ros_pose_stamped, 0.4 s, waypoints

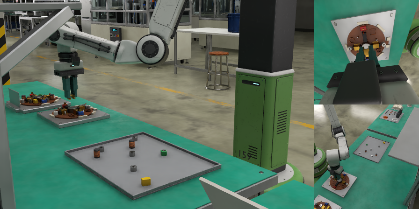R 628 -319 85, 1 1 -100, -100 -3 -1, 16. Base. Camera 1264 1003 411, -60 -76 -25, -78 62 -1
pose: {position: {x: 0.6275, y: -0.3188, z: 0.0853}, orientation: {x: -0.718, y: 0.696, z: 0.002, w: 0.007}}
gripper: {position: 0.0162}
base: {forward: 0.0000, left: 0.0000, turn_left: 0.000}

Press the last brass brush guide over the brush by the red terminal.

pose: {position: {x: 0.6305, y: -0.3422, z: 0.0659}, orientation: {x: -0.700, y: 0.714, z: -0.002, w: 0.002}}
gripper: {position: 0.0000}
base: {forward: 0.0001, left: -0.0001, turn_left: 0.000}
